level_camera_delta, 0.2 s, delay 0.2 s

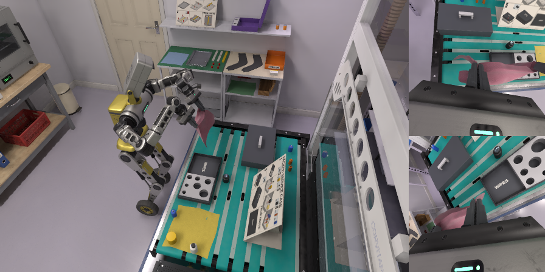R -93 1064 1129, 53 85 -3, -53 30 -79, 2. L -52 1064 1284, 58 76 -30, -46 1 -89, 2. Base. Camera 1370, -3 71 70, 100 4 0

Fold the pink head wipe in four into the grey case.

R506501564502503496498 L506501564500499501498 B500500500
